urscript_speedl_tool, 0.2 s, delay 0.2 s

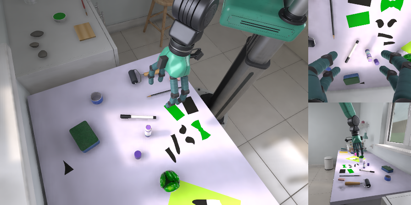R 59 456 312, -15 97 -18, 49 -8 -87, 87, tips 18 -52 147, 18 51 147, -18 51 147, -18 -51 147. Camera 625, 5 86 51, 100 -6 0

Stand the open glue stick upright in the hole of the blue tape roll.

speedl(in_tool([-0.100, 0.045, 0.161, -0.04, -0.17, -0.66]), a=5)
rq_move(78)
set_thumb([0.000, 0.000, 0.000])
set_index([0.000, 0.000, 0.000])
set_middle([0.000, 0.000, 0.000])
set_ring([0.000, 0.000, 0.000])
